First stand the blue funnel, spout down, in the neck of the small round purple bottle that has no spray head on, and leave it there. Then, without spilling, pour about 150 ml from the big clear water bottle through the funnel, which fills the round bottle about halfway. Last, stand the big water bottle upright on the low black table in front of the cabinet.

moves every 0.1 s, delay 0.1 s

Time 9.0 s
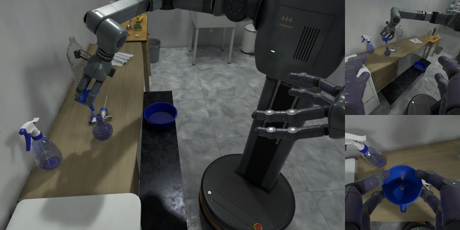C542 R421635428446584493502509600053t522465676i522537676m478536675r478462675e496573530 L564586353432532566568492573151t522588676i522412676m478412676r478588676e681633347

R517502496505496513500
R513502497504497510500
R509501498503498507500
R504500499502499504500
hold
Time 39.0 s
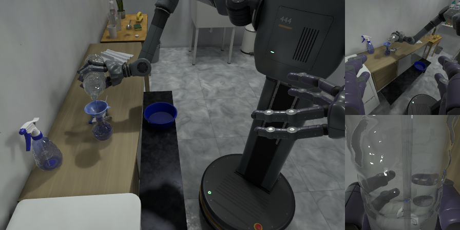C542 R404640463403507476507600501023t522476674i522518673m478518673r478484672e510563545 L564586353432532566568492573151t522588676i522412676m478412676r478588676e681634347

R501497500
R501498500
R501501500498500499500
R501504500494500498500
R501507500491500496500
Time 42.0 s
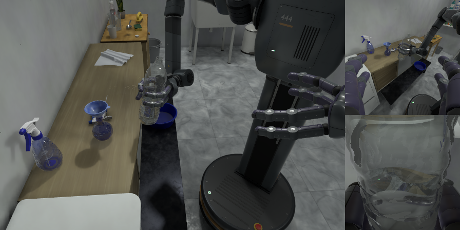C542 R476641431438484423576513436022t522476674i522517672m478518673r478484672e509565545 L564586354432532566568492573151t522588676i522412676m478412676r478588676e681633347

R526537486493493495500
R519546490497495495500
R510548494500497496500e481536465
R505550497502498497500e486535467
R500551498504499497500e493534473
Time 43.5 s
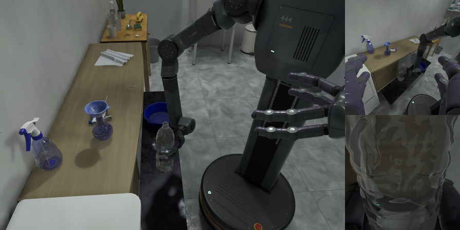C542 R486722424445494417583500445022t522476674i522517672m478517673r478484672e501622502 L564586353432532566568492573151t522588676i522412676m478412676r478588676e681633347

R499542500505501497500
R499531500504501497500
R499520500504501498500
R500510501
hold
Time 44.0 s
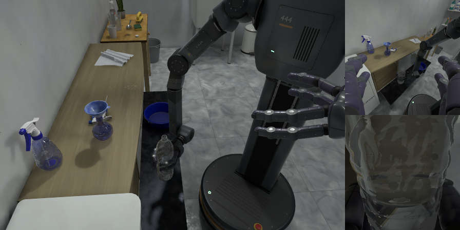C542 R485740424444499417583500444022t522476674i522517672m478517673r478484672e512636494 L564586353432532566568492573151t522588676i522412676m478412676r478588676e681633347

hold
R500499500
R500500500501500499500
R500503500e499504498 L501504500e500504500
R500510500t500510497i500489498r500512497e499511498 L501512500e500512500
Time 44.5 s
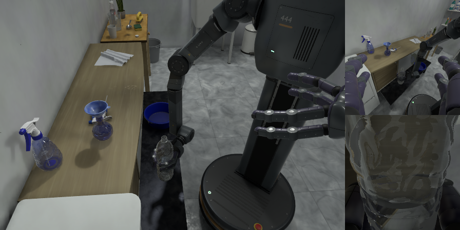C542 R485741424444500417583500444022t522476674i522517672m478517673r478484672e512636494 L564586353432532566568492573151t522588676i522412676m478412676r478588676e681633347

R501518500e501519499 L500520500e501518501
R501522500e502522499 L500522500e502520501
R500521500e501521499 L501521500e502520501
R500518500e499518501 L501519500e501519500
R500515500e496515502 L501516500e500518499
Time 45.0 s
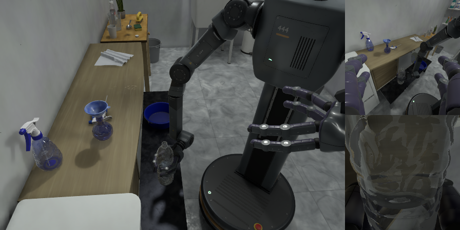C542 R485752424444500417583500444022t522476674i522518673m478517673r478484673e514646493 L564597353432532566568492573151t522588676i522412676m478412676r478588676e682642348

R500515500e497516501 L501517500e500518499
R499515500e497516501 L501516500e500518499
R500515500e497516501 L500516500e500517498
R500514500e495515502 L501515501e499517498
R500509500e491511504 L501510501e498516496
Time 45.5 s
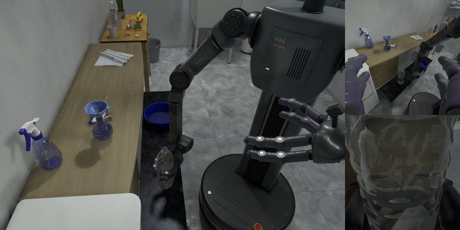C542 R485761424444500417583500444022t522476674i522518673m478517673r478484673e514655493 L564606353432532566568492573151t522588676i522412676m478412676r478588676e682651348

Re493505503 Le498508496
L500500500
Ri500487496
hold
hold
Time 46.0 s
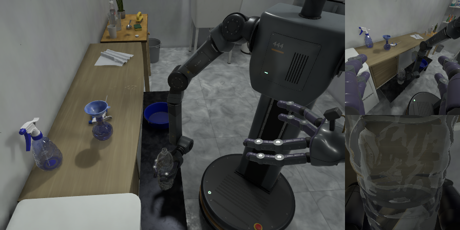C542 R485762424444500417583500444022t522476674i522517673m478517673r478484673e512658494 L564608354432532566568492573151t522588676i522412676m478412676r478588676e681655347

R500505500
R500510501
R501513501
R501514500
R501513499
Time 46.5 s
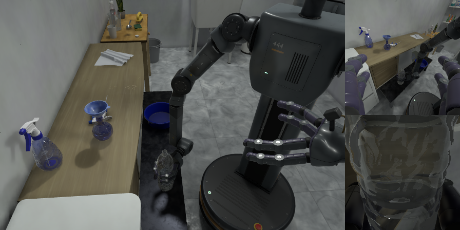C542 R485767424444500417583500444022t522476674i522517673m478517673r478484673e516661492 L564608354432532566568492573151t522588676i522412676m478412676r478588676e681655347

R501511500
R500506500501501499500
hold
R500501500501500499500
hold
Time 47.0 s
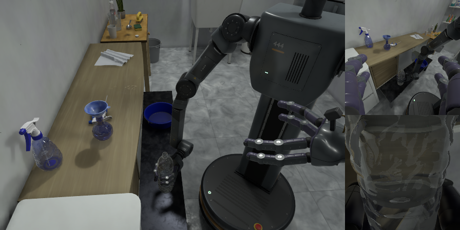C542 R485771424444500417583500444022t522476674i522517673m478517673r478484673e521665490 L564608354432532566568492573151t522588676i522412676m478412676r478588676e681655347

R500502501499500500500t500507498i500491498m500491498r500509498
Rt500502499i500497499m500497499r500503499
Rt500499500i500501500m500501500r500499500
R500502500500500500500t500498500i500502500m500502500r500498500
Rt500498500i500502500m500502500r500498500
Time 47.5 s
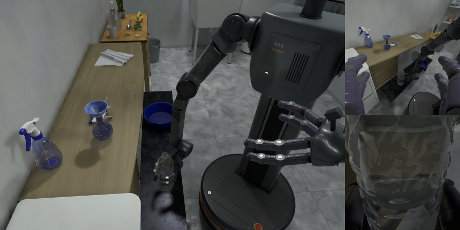C542 R485771424444500417583500444027t522473675i522519673m478520673r478481673e522666490 L565608353432532566568492573151t522588676i522412676m478412676r478588676e681655347

Rt500498500i500502500m500502500r500498500
Rt500488500i500516501m500516501r500484501
Rt500476500i500529502m500529502r500471502
Rt501467499i500541500m500541500r500459500
Rt500472500i500534500m500534500r500467500
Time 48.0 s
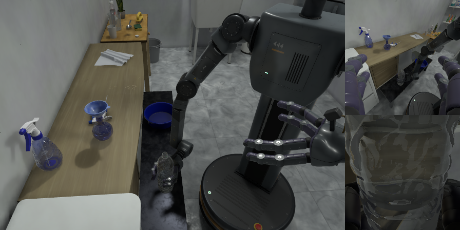C542 R485771424444500417583500444068t522454675i522541675m478542675r478459675e522666490 L564608353432532566568492573151t522588676i522412676m478412676r478588676e681655347

Rt500487500i500518500m500517500r500483500
Rt500498501i500505501m500504501
Ri500499501
Rr500501501
R501500501
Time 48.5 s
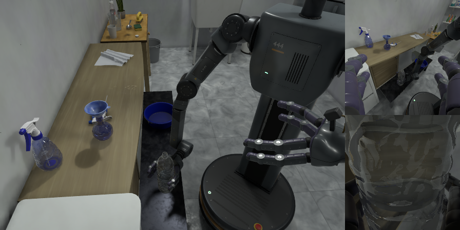C542 R485771424444499417583500444111t522435676i522565676m478565676r478435675e522666489 L564608353432532566568492573151t522588676i522412676m478412676r478588676e681655347

R506499508
R511497516
R517496526
R521494532
R524489535
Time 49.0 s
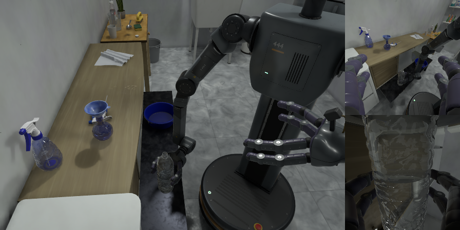C542 R491770433444500417583500444110t522436676i522565676m478565676r478435676e521665493 L564608353432532566568492573151t522588676i522412676m478412676r478588676e681655347

R522481533
R520474529
R516469524
R511472517
R507481510
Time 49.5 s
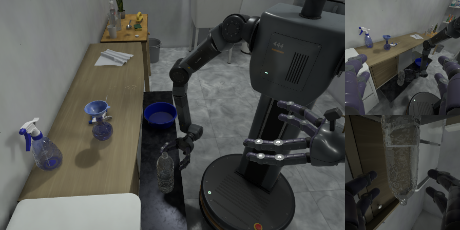C542 R502757449443501418582500443110t522436676i522565676m478565676r478435676e514656506 L564608354432532566568492573151t522588676i522412676m478412676r478588676e681655347

R503490504
hold
hold
hold
hold
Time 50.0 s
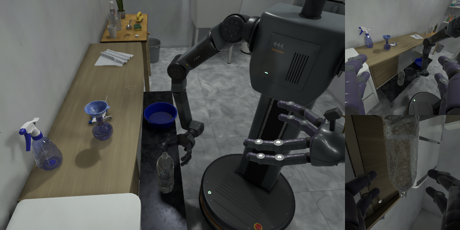C542 R503754450444500417583500444110t522436676i522565676m478565676r478435676e511652509 L564608353432532566568492573151t522588676i522412676m478412676r478588676e681655347

hold
hold
R499501500
hold
hold
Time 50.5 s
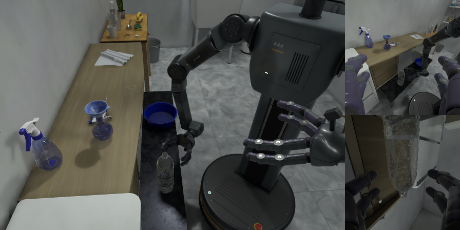C542 R502754450444499417583500444110t522436676i522565676m478565676r478435676e511652509 L564608354432532566568492573151t522588676i522412676m478412676r478588676e681655347

hold
hold
hold
hold
hold
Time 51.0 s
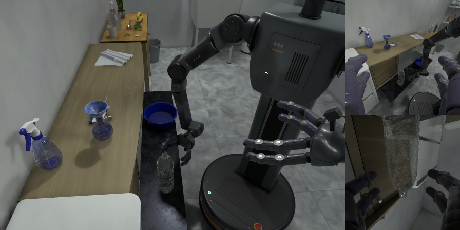C542 R502754450444499417583500444110t522436676i522565676m478565676r478435676e511652509 L564608353432532566568492573151t522588676i522412676m478412676r478588676e681655347

hold
hold
hold
hold
hold
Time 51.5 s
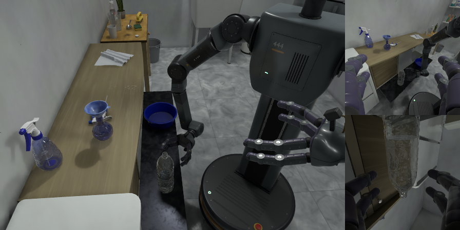C542 R502754450444499417583500444110t522436676i522565676m478565676r478435676e511652509 L564608354432532566568492573151t522588676i522412676m478412676r478588676e681655347

hold
hold
hold
hold
hold
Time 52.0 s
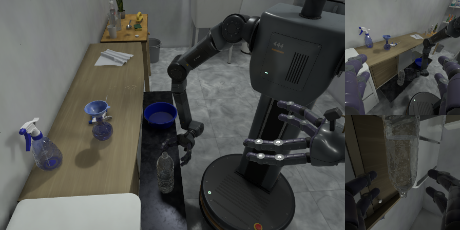C542 R502754450444499417583500444110t522436676i522565676m478565676r478435676e511652509 L564608354432532566568492573151t522588676i522412676m478412676r478588676e681655347

done
